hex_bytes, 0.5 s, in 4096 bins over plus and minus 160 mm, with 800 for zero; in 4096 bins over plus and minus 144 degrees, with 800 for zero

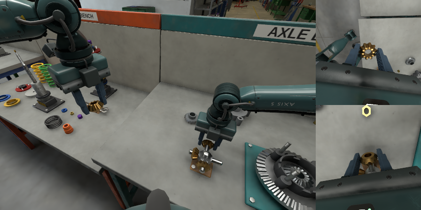R 179 426 294, 0 100 0, 91 0 -41, 42. L -172 240 290, -1 100 0, 64 1 77, 42. Base. Camera 474, 0 64 77, 100 0 0

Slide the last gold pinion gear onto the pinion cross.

7038047F7800800800B5A800800800800800800B33800800800
